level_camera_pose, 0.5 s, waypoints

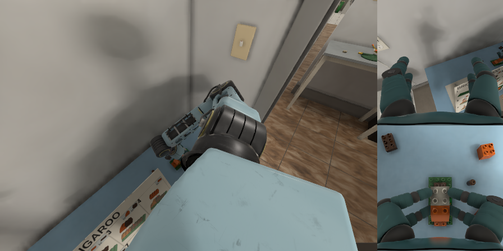R -28 657 369, 36 86 36, 70 0 -71, 23, tips 19 -19 109, 19 19 109, -19 20 108, -19 -21 108. L -435 277 -148, -38 58 73, 88 -1 47, 112, tips 19 66 131, 19 -66 131, -19 -66 131, -19 66 131. Base. Head -67 50. Camera 714, 0 76 65, 100 0 0
R493664342536586536570500429023t500500500i500500500m500500500r500500500 L391569213462558573588499547112t500500500i500500500m500500500r500500500 B500500500 E500500

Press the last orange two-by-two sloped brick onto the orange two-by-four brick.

R493664342536586536570500429038t500492503i500508503m500490496r500510497 L391569213462558572588499547112 E501500
